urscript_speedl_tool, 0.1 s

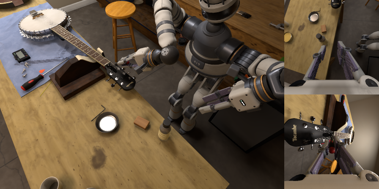R -82 525 548, -78 51 36, -44 -86 28, 13. L 207 447 279, -51 83 23, 61 17 77, 35. Camera 670, 0 81 58, 100 0 0

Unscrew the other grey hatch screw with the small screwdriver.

speedl(in_tool([0.000, 0.000, 0.000, 0.00, 0.00, 0.00]), a=5) # right
rq_move(255) # right
speedl(in_tool([0.000, 0.000, 0.000, 0.00, 0.00, 0.00]), a=5) # left
rq_move(181) # left
